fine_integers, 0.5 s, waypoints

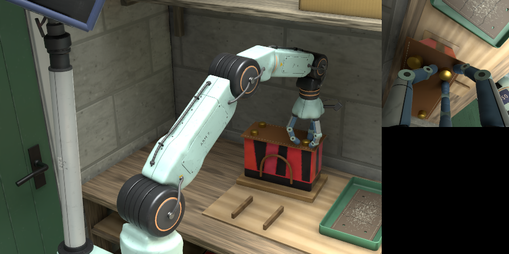R 622 -103 203, 0 1 -100, -100 -1 0, 37, tips 0 -27 147, 23 13 147, -23 14 146. Base. Camera -788 -693 990, 73 53 -44, 57 -82 -5
62223,-10257,20323,-22216,22079,97,3718,0,-2667,14670,2305,1289,14655,-2300,1355,14636,0,0,0

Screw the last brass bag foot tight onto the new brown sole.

62208,-10246,24269,-22217,22076,96,3780,0,-2679,14669,2357,1260,14673,-2364,1402,14633,4,-1,0
